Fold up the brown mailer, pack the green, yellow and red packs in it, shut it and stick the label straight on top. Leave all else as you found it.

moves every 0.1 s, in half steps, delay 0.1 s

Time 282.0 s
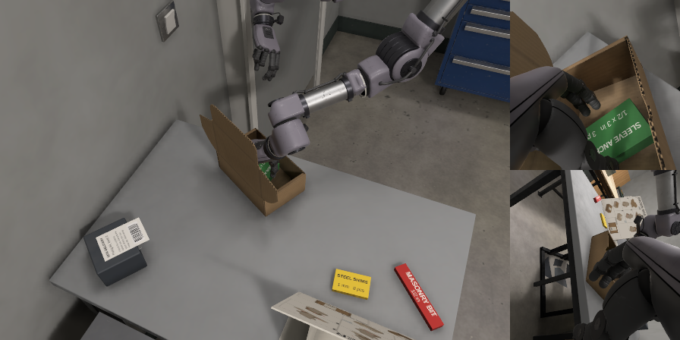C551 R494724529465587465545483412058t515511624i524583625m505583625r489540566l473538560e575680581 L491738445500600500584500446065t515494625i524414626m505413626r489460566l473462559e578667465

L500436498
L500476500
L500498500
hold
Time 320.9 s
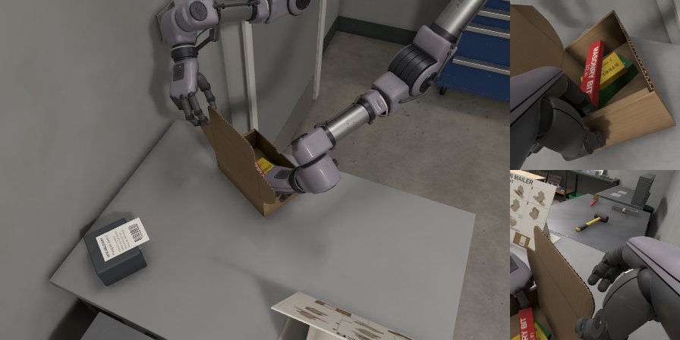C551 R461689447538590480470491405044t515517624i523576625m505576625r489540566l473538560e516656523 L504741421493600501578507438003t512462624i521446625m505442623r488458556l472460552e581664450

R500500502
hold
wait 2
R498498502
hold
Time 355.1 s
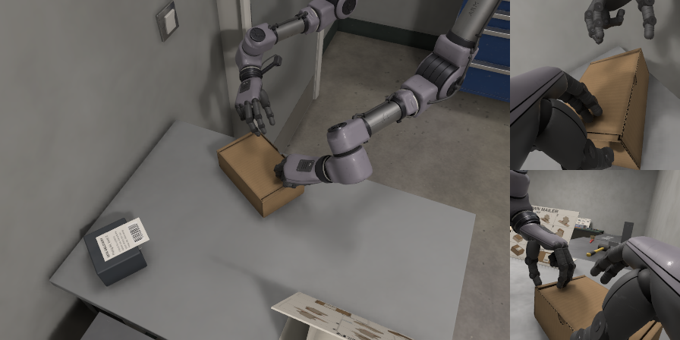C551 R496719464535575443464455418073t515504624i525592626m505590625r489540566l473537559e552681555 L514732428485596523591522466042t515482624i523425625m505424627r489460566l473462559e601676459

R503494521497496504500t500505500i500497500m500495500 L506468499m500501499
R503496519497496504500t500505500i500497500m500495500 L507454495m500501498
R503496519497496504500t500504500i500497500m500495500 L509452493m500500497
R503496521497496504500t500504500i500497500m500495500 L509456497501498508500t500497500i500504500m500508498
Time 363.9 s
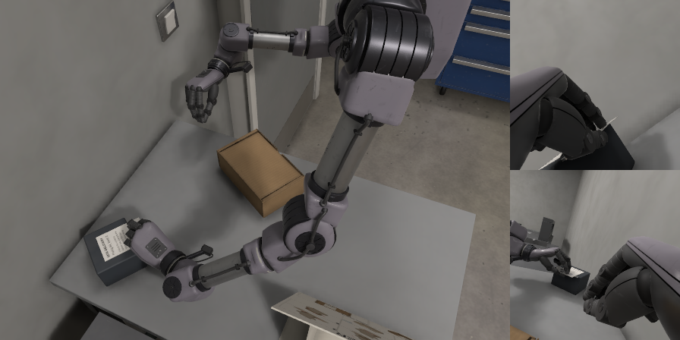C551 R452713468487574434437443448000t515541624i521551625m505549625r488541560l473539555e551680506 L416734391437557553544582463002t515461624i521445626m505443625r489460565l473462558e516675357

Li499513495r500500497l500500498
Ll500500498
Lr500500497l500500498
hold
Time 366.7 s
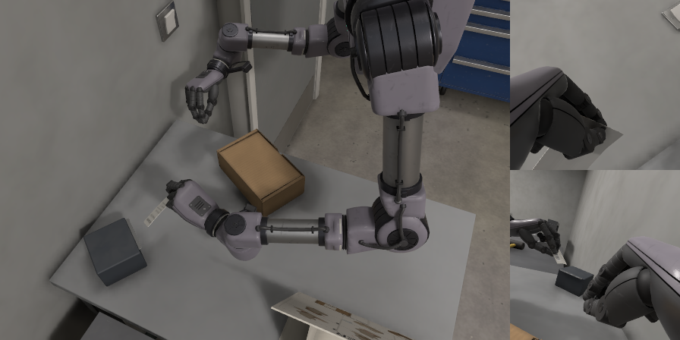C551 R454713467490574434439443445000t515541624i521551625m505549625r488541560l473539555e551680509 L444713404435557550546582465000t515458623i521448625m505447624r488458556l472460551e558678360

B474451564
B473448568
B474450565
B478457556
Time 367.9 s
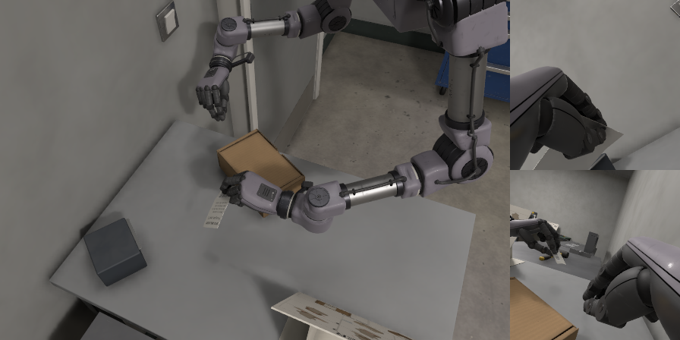C551 R465713469510574434458443430000t515541624i521551625m505549625r488541560l473539555e546680538 L474713406423557529554582480000t515458623i521448625m505447624r488457556l472460551e597678398

R505506491501490504500 L514502541495512503500
R511510481502480510500 L530502583491524507500
R514512478502474512500 L539504603489528508500
R514512476500472512500 L541506603489528508500
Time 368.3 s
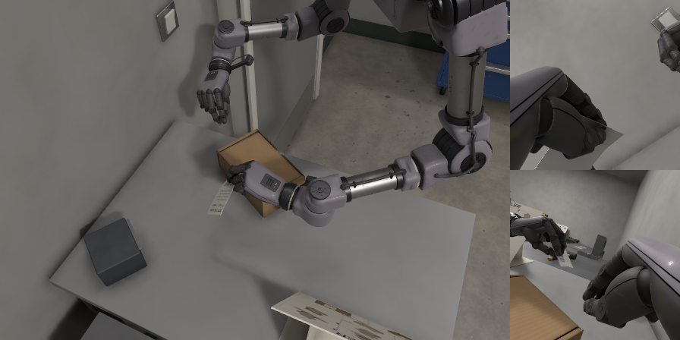C551 R467714467512575435467442426000t515541624i521551625m505549625r488541560l473539555e544681536 L478713417425556534549582471000t515458623i521448625m505447624r488457556l472460551e599678402

R514514474500472512500 L543510602489530508500
R514512476498474512500 L544512598489530508500
R516512476496474512500 L548516596489532508500
R515512478496474512500 L549522592489532508500
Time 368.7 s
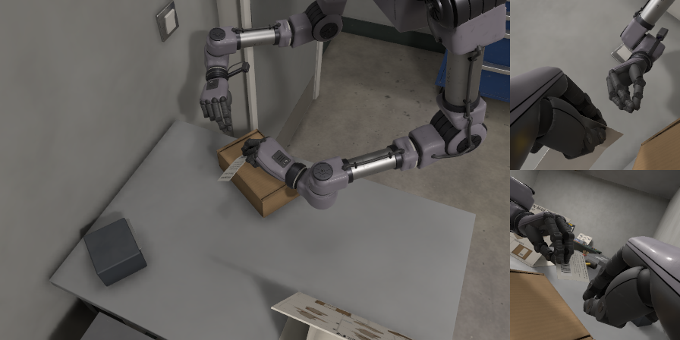C551 R470717461518576438487439422000t515541624i521551625m505549625r488541560l473539555e539681529 L487715438429555544536582455000t515458623i521448625m505447624r488457556l472460551e601679417

R516512476494474511500 L544532580491528509500
R514510478494476511500 L537540564493524509500
R508506485497486508500 L524534540497516506500
L511524520
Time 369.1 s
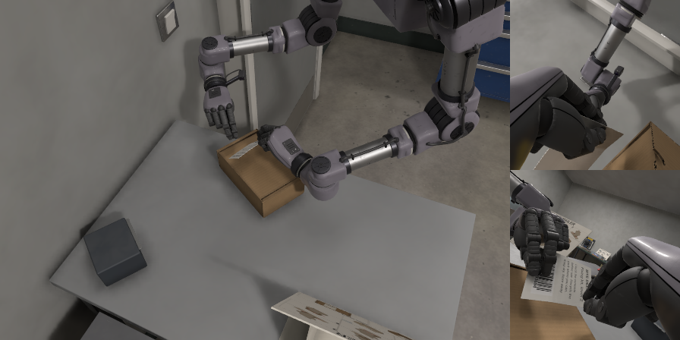C551 R473719457523575438506436424000t515541624i521551625m505549625r488541560l473539555e534680523 L495722454434554553522581445000t515458623i521448625m505447624r488457556l472460551e600678427

L505512507
hold
hold
hold
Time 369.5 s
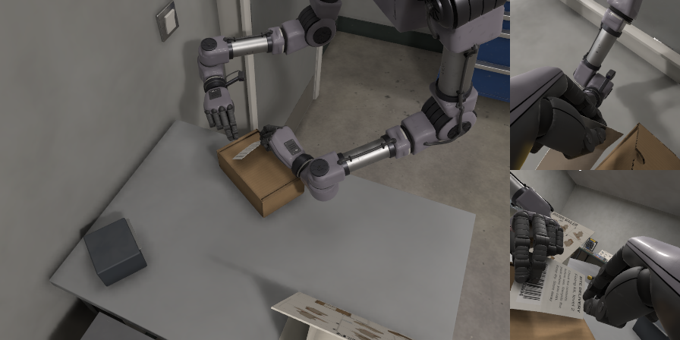C551 R473720457522576438507436424000t515541624i521551625m505549625r488541560l473539555e534680522 L496724455435553554521581445000t515458623i521448625m505447624r488457556l472460551e599678428

hold
hold
L498500498
hold
R498500500
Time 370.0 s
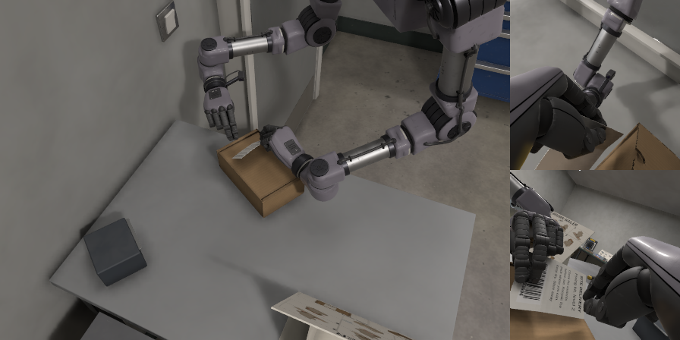C551 R473720457522576438507436424000t515541624i521551625m505549625r488541560l473539555e534680522 L496724455435553554521581445000t515458623i521448625m505447624r488457556l472460551e599678428

hold
hold
L500506500498502502500
L500512500495504505500
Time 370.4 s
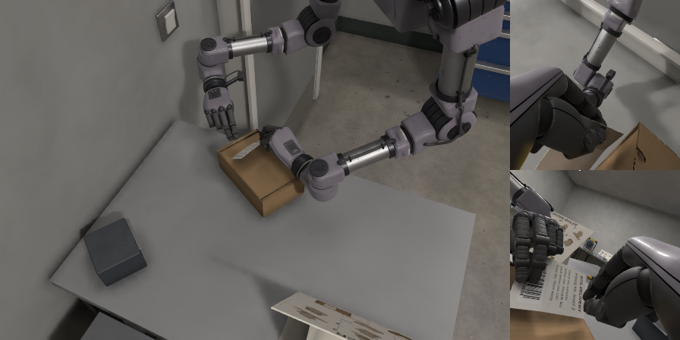C551 R473720457522576438507436424000t515541624i521551625m505549625r488541560l473539555e533680522 L496724455435554554521581445000t515458623i521448625m505447624r488457556l472460551e598678428

L500514502495504505500
L500512502495504505500
L500510500497504504500
L500510500
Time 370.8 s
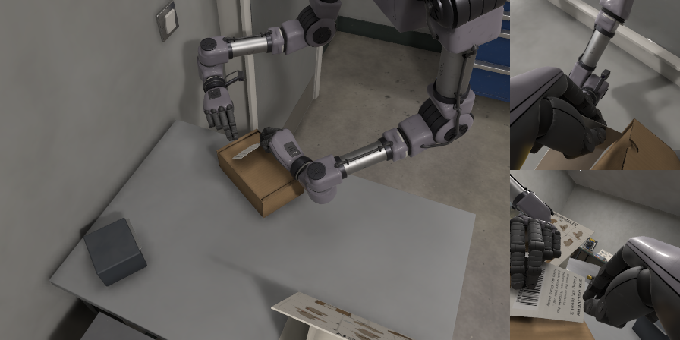C551 R473720457522576438507436424000t515541624i521551625m505549625r488541560l473539555e533680522 L496727455435553554516580442000t515458623i521448625m505447624r488457556l472460551e597679427

L500506500
hold
hold
hold
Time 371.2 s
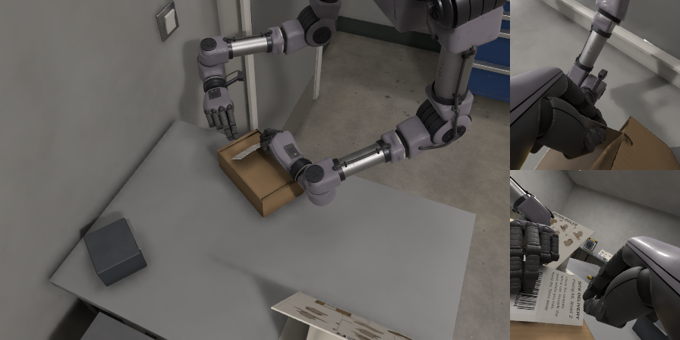C551 R473720457522576438507436424000t515541624i521551625m505549625r488541560l473539555e533680522 L496728455435553555515580441000t515458623i521448625m505447624r488457556l472460551e596679426

R506510485
R513520470500498500500
R519522458
R516522462
R512522476
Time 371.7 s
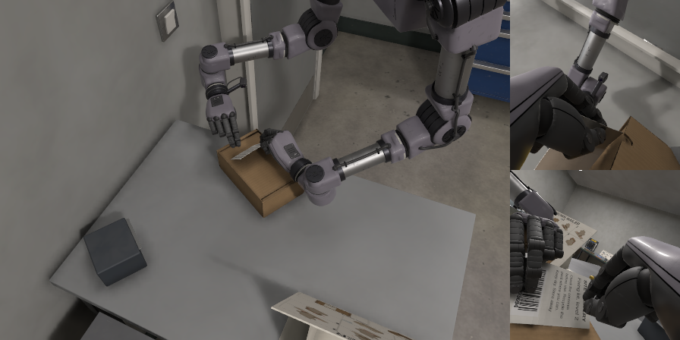C551 R475723451523575438507436424000t515541624i521551625m505549625r488541560l473539555e534680517 L496728455435553555515579441000t515458623i521448625m505447624r488457556l472460551e596679426

R506522487
R505522495 L500500500
R505520495
R503518494
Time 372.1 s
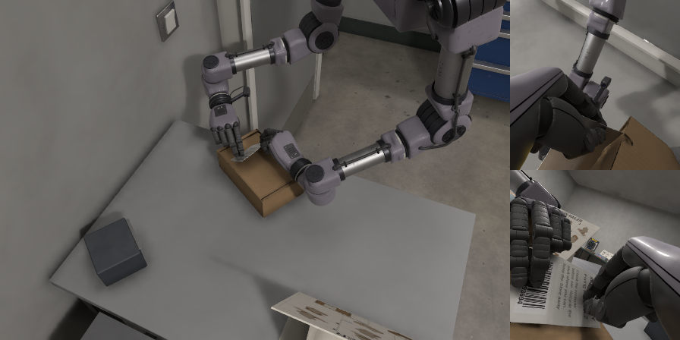C551 R477727448523575439507436424000t515541624i521551625m505549625r488541560l473539555e534680514 L496728455435553555515580441000t515458623i521448625m505447624r488457556l472460551e596679426

R501514496
R500514498
R502514498
Rt501508498i499494498m500496498r500500501 Li499512495m500504498
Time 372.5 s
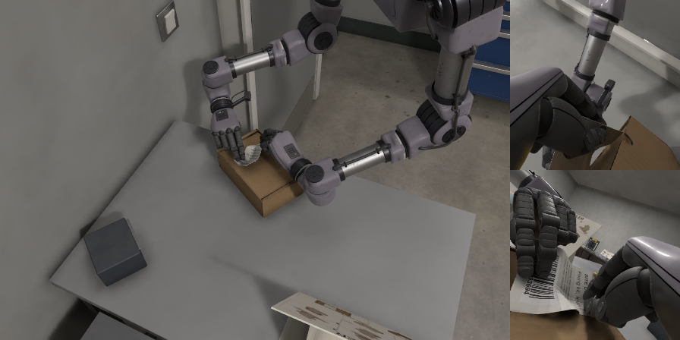C551 R478731447523575439507436424000t515542623i521552625m505549625r488541560l473539555e533680513 L496728455435553555515580441000t515458623i521448625m505448623r488457556l472460551e596679426

R502508498t502520491i499485494m500489494
Rt504531482i498479490m500483489r500500499l500500499
Rt504528484i498477490m500483490r500501497l500501498
Rt504523489i498480492m500486493
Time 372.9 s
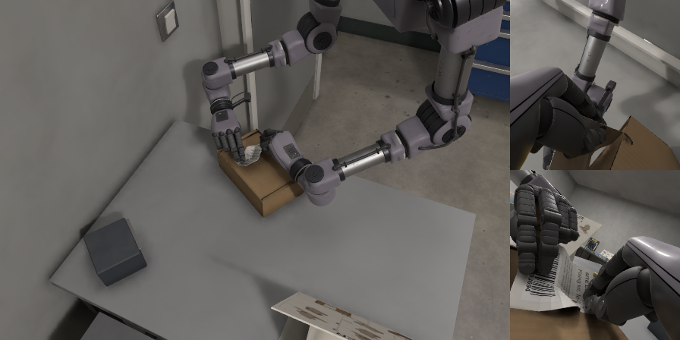C551 R478731447523575438507435424000t515546622i521552626m505549624r488541561l473539554e533680513 L496728455435553555515580441000t515458623i521448625m505448623r488457556l472460551e596679426

R502502502t503517492i499483493m500489495
R499498504t502512495i499487495m500492497
R499494504t502508497i499491497m500495498r500499501l500499501
R497490504t501503499i499494498m500498499r500499502l500499502
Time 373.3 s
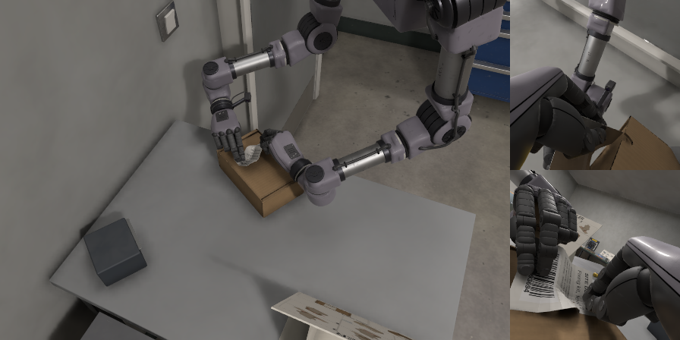C551 R478731447523575438507436424000t514544623i521550625m505547625r488542558l472539553e533680513 L496728455435553555515580441000t515458623i521448625m505448623r488457556l472460551e596679426

R495482505i500497499m500501499r500499504l500499503
R493476507t501506498i500496498m500500498r500499503
R491474509t501509497i500495498m500498498
R491476509t502510497i500494497m500497498
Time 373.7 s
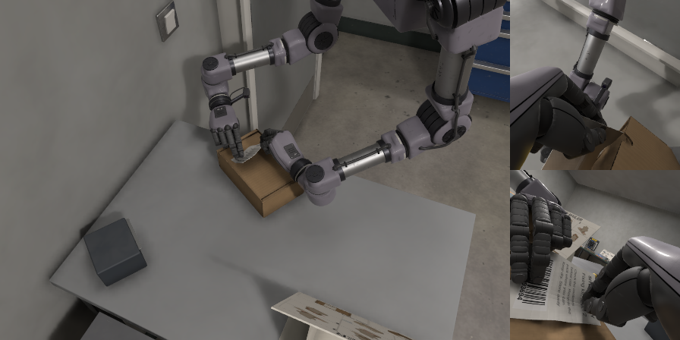C551 R477727448523576439507436424000t515542623i521550626m505548624r489541561l473538555e534680514 L496728455435553555515580441000t515458623i521448625m505447624r488457556l472460551e596679426

R495484505t502511496m500496498
Ri500494497r500500499
R500500500t501507497i500496498m500498499r500501497l500501498
Rt500501500i500500499m500501501
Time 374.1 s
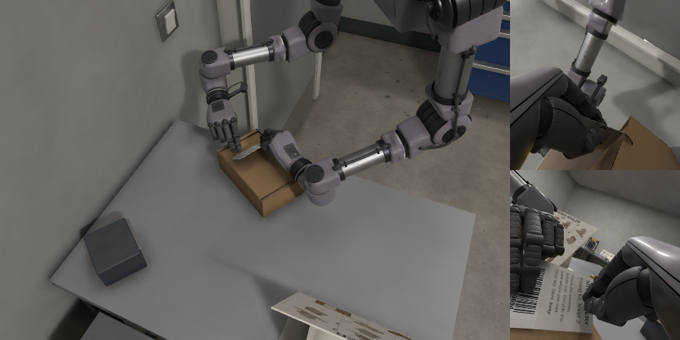C551 R476724449523576439507436424000t514543624i521550625m505548624r489541562l473538556e534680515 L496728455435553555515580441000t515458623i521448625m505447624r488457556l472460551e596679426

Rt500501499r500501499
Rt500501499m500501500r500500501
Rt500501499m500501500l500499501
hold
Ri500501500 Lt502493498i500506498m500502499
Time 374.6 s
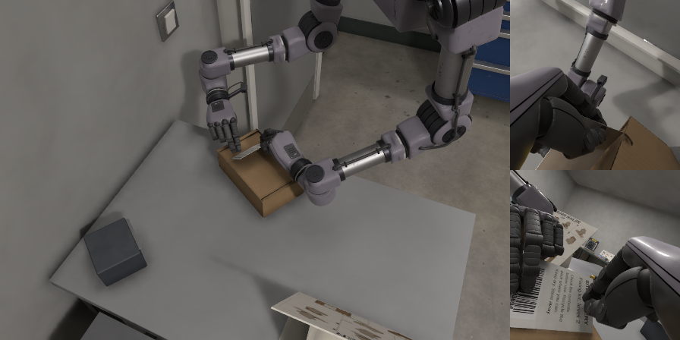C551 R475724449523576439507436424000t514540623i521549625m505549625r488542560l473539554e534680515 L496728455435553555515580441000t515458623i521448625m505447624r488457556l472460551e596679426

Ri500501500 Lt500501500i500501500m500501500
Li500499500m500499500
Rm500499500 Lt500501500
Lt500501500i500499500m500498500
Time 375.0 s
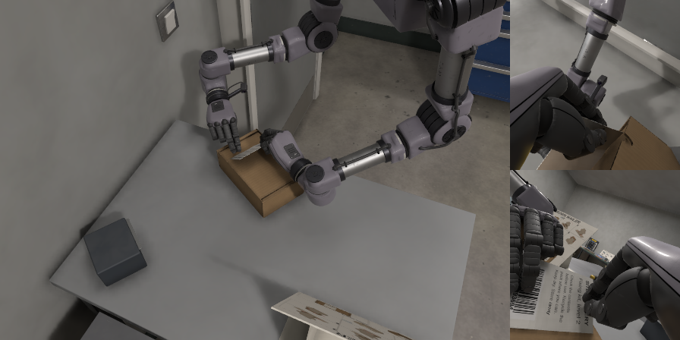C551 R475724449523576439507436424000t514540623i521549625m505549625r488542560l473538555e534680515 L496728455435553555515580441000t515460623i521447625m505447624r488457556l472460551e596679426

Ri500502500 Li500499500m500498500
Ri500502500 Lt500505500i500495500m500495500
Ri500502500 Lt500512501i501489500m500491501r500502504l500501504
Ri500502500 Lt500517501i501488500m500489501r500501505
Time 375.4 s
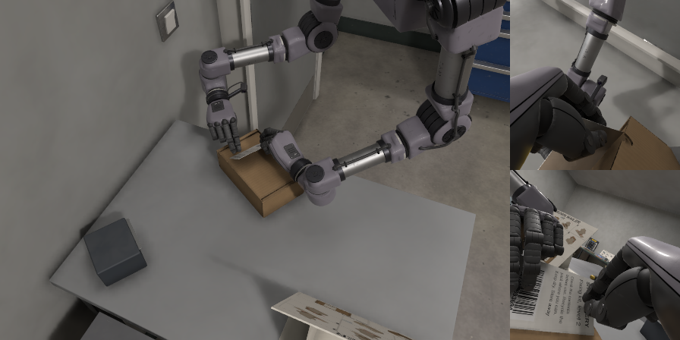C551 R475724449523576439507436424000t514540623i521549625m505549625r488542560l473538555e534680515 L496728455435553555515580441003t515462623i521444625m505443624r488457556l472460551e596679426

Ri500502500 Lt500517500i501491500r500501505l500501504
Rt500502499i500502500 Lt500513500r500501506l500501504
Ri500502500 L500500500l500501504
Ri500502500 Lr500501504l500501504
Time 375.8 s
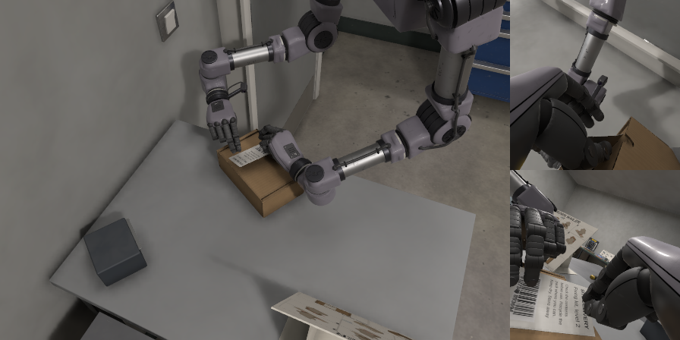C551 R475724449523576439507436424000t514540623i521549625m505549625r488542560l473538555e534680515 L496728455435552555515580441027t515476623i522433625m505434625r489459563l473461556e596679426

Ri500502500 Lm500499500
Ll500501501
Lt499507502
Lt499506502
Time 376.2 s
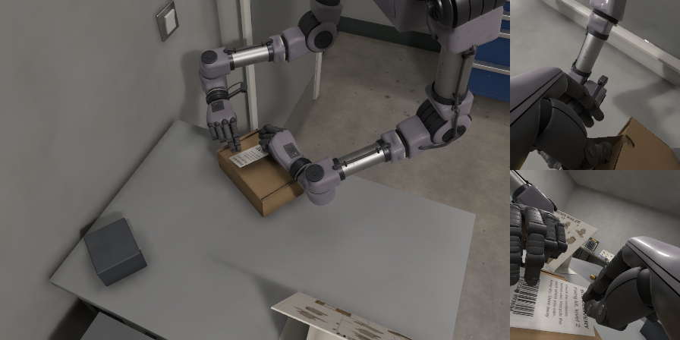C551 R475724449523576439507436424000t514540623i521549625m505549625r488542560l473538555e534680515 L496727455435552555515580441028t515476623i522433625m505433625r489460566l473462559e596679426

hold
L500502498
Rt500502499
Lt499506501
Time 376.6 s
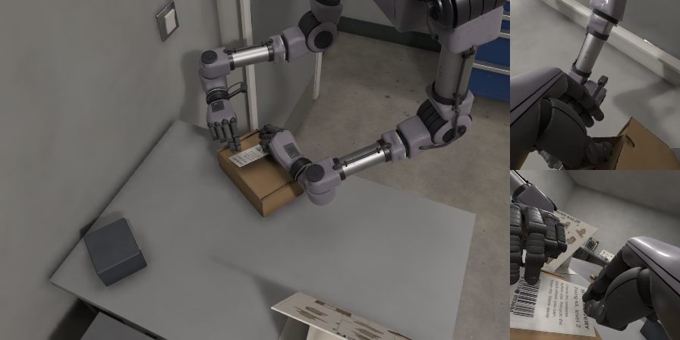C551 R475724449523576439507436424000t514540623i521549625m505549625r488542560l473538555e534680515 L496727455435553555515580441028t515476624i522433625m505433625r489460566l473463559e596679426

R502510500 Lt499505501
R505526505
R505532505 L500502500t499505501
R504526503 Lt499505501
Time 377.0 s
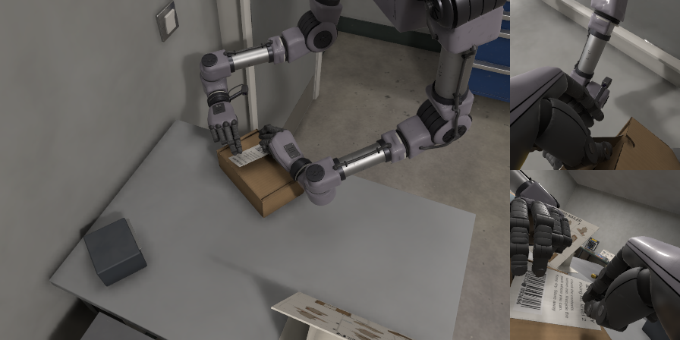C551 R476727450523576439507436424000t514539623i521549625m505549625r488542560l473538555e533680515 L496727455435553555515580441028t515476625i522433625m505433625r489460566l473463559e596679426

R502516498
R505508497 Lt499504501
R505506493
R505506493
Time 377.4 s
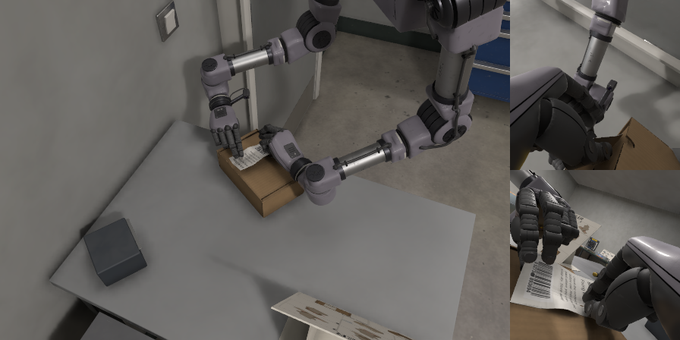C551 R477730449523575439507436424000t514540623i521549625m505549625r488542560l473538555e532680515 L496727455435553555515580441028t515476625i522433625m505433625r489460566l473463559e596679426

R505504495t501507498i500499499m500497498
R505504497t503520491i499492495m500490494 Lt500503500
Rt505531482i499485491m500484489r500500499l500501499
Rt504525486i499488493m500487492r500501497l500501498
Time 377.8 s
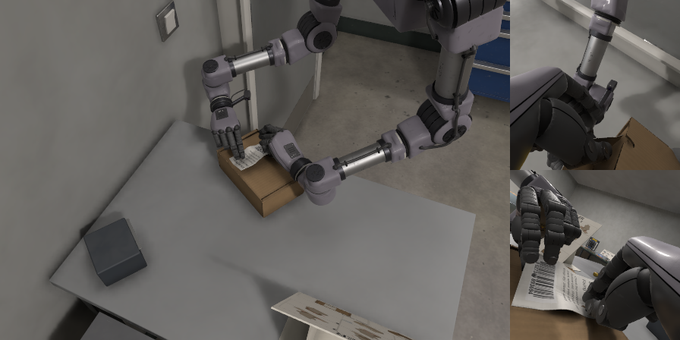C551 R478731448523576439507436424000t514543622i521550625m505548624r488542560l473538555e533680514 L496727455435553555515580441028t515475625i522433625m505433625r489460566l473463559e596679426

Rt502515492i499490495m500490495
R500500498t501505497i500494498m500494498r500501497l500501498
R501502496t499497500i500499500m500498500r500501498l500501498 Lt500503500
R503504496t499495501i500500501m500500501r500501498l500501498
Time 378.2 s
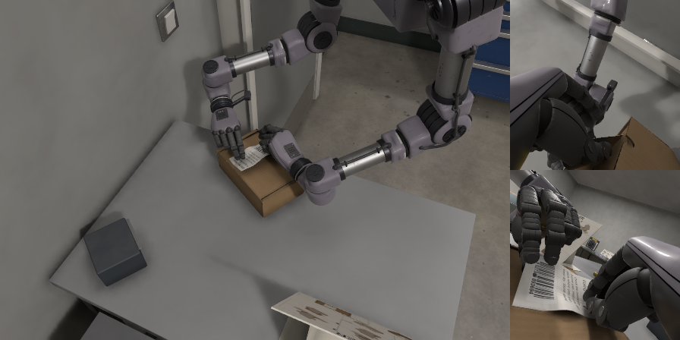C551 R478731448523576439507436424000t514543621i521550625m505547624r488543557l472540552e533680514 L496727455435553555515580441028t515476625i522433625m505433625r489460566l473463559e596679426

R502508498r500500501l500499500
Rt500502500i500497499m500499500r500498503l500499502 L506498503
R502508498i500496498r500498505l500499504 L517494511
Rt501503500i500496498m500498499l500499504 L528492516t501501500
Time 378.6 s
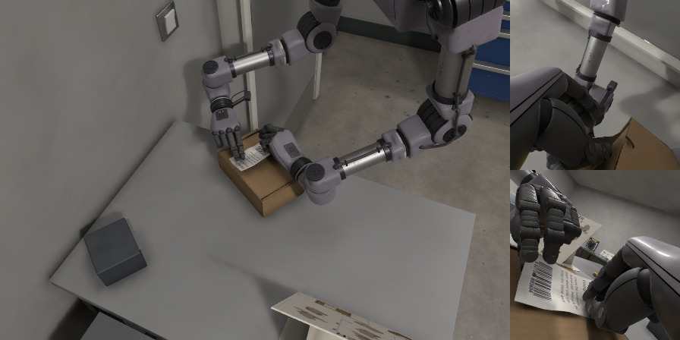C551 R477731448523575438507436424000t514541621i521551626m505548625r488542558l472539553e533680514 L496727456435553555515579441030t513478625i522433625m505433625r489460566l473463559e596679426

Rt501503500m500497499r500499503 L535496520
R504508501i500495499 L538498518t505495499
Rt500503500r500500502 L536496518t505494499
Rt500503500i499493498r500500501l500500501 L540488506t504494499
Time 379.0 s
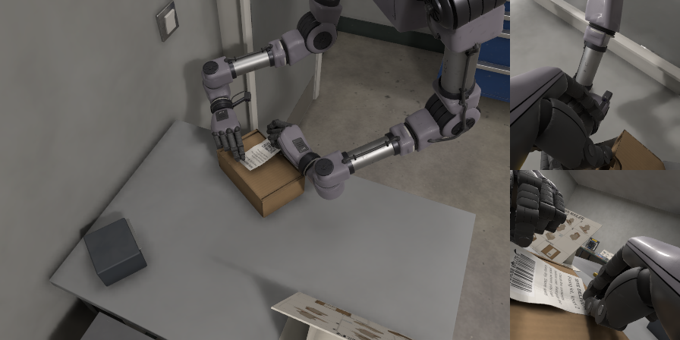C551 R478731448523575438507435424000t515543622i521552626m505549625r489541562l473538556e533680514 L503726459435553555515579441031t514479624i522433625m505433625r489460566l473463559e601677430

L548476487t503495500
L555470472t501496500
Rt501503500 L556466466
Rt501504500i499493498m500495498 L542472474
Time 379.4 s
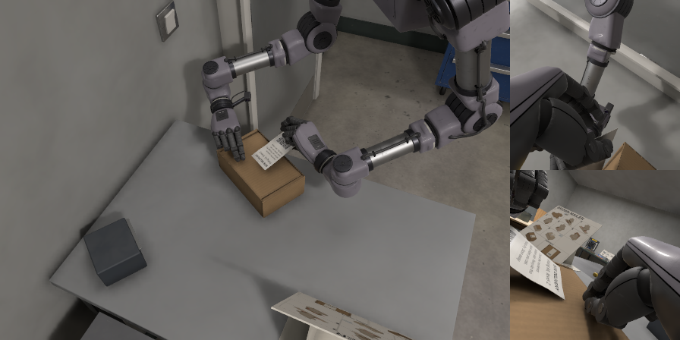C551 R478731448523575438507435424000t515543622i521551626m505549626r489541562l473538557e533680514 L513721456435553555515579441025t517473624i522433625m505433625r489460566l473463559e611674429

L522484487t499500500
Ri499492497 Lt499501500
Lt498501500
Lt499502500
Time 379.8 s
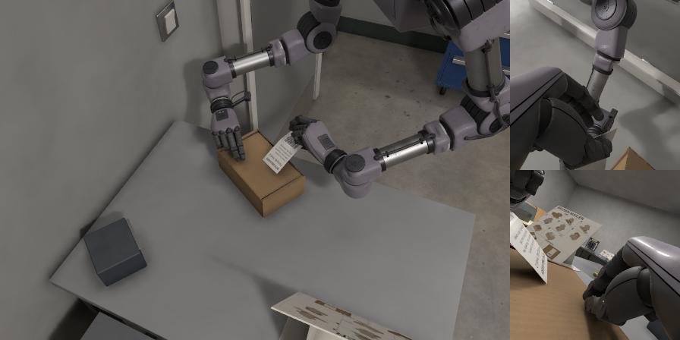C551 R478731448523575438507435424000t515544623i521552626m505550626r489541562l473538557e533680514 L517718454435553555515579441025t516473624i522433625m505433625r489460566l473463559e618671425

Lt499502500
hold
Lt499501501
hold
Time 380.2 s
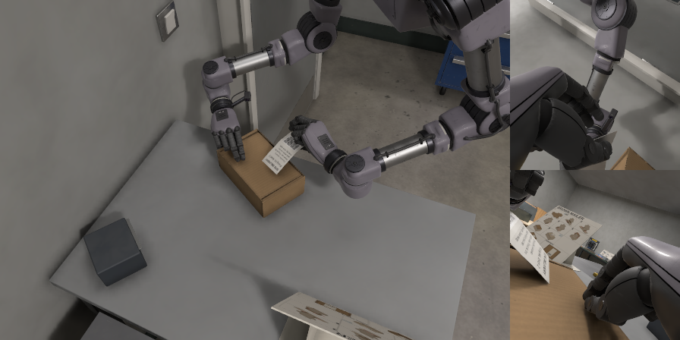C551 R478731448523575438507435424000t515544623i521552626m505550626r489541562l473538557e533680514 L517718454435553555515580441027t515475624i522433625m505433625r489460566l473463559e618671425

R502498502
R497480508
R490462513i500495498m500498498 L496504501
R486452514 L486510502
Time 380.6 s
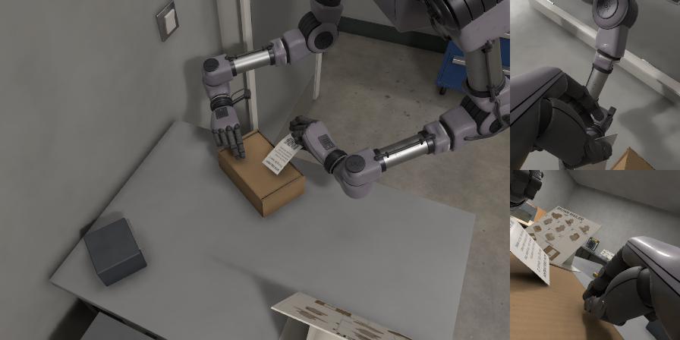C551 R477728449523576439507436424000t515543623i521552626m505548626r489541562l473538557e534680514 L517718454435553555515580441027t515475625i522433625m505433625r489460566l473463559e618672425

R488460510t501506498i500494498m500498498 L477514503t500500499
R495480505t501508497i499492497m500496497 L475516502
Rt501509497m500495497r500500499l500500499 L477518503t500499499
Rt501509497m500495497 L477518503
